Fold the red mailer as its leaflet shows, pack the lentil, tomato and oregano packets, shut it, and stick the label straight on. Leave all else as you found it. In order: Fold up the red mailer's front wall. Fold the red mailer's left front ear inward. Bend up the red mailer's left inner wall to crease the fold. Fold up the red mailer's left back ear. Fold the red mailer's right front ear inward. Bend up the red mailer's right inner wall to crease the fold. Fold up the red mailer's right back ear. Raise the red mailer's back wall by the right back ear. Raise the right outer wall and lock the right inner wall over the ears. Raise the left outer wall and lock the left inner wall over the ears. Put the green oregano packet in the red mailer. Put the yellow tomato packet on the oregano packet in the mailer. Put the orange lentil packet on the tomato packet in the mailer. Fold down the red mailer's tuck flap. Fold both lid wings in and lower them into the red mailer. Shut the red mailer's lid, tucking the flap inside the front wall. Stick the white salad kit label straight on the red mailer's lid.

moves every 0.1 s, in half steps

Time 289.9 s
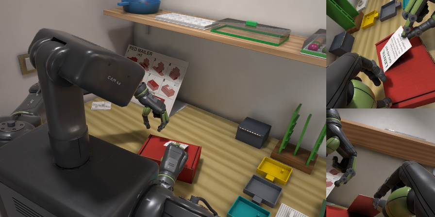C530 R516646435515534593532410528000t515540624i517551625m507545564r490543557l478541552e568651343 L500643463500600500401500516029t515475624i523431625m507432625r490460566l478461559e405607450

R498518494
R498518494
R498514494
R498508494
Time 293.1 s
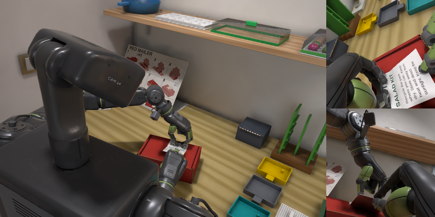C530 R516650433514534593532409528000t515540624i517550625m507545563r490543556l478542551e567653342 L525656454502600500401502516008t516461621i523437623m506438623r490460562l479461556e426613450

Rt500499500i500501500l500499501 Lt499515504i501493503m501493503r500499503l500500502
Rt500497500i500504500 Lt499517504i501492503m500493503l500501503
Rt500496499i499510501 Lt499517504i501492503m500492503
Rt501489500i498522501m500499505r500497503l501499504 Lt499515502i501492502m500493502r500500502l500500502
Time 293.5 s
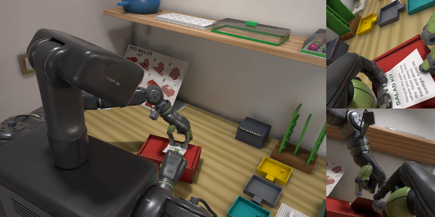C530 R515650433514534593532409528000t514536624i517549625m507545563r490543556l478541552e567653342 L525655454502600500401502515019t516469623i523435625m506435624r490459565l479461558e426612450

Rt501488500i498518500m500498507r500498506 L500500500500500500500t499514502i501492502m500493502
Rt502489500i499508499m500499504r500499505l500499502 Lt498514502i501491502m501494502
Rt502493499m500500506r500500503l501498503 Lt499507501
Rr500500502l501498503 Lt499500500i500497500
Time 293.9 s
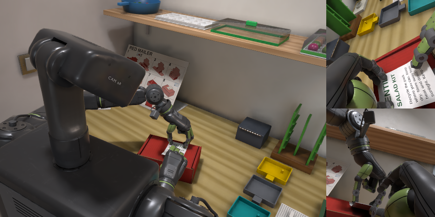C530 R516651434514534593532409528016t515524624i515566625m507543569r490541561l478540555e567653342 L525655455502600500401502515038t515482625i524427627m507429626r490460566l479461559e426612450

Rt502498500m500500505r500500502l501499503 Lt499498500i500499500
Rt502500500r500500502 Lt499496499i500500499
Rt501502500r500500502l500500501 Lt499495499i500503499m500500501
Rt501503500r500500502l500500501 L494512498500500502500t499495499i500504499
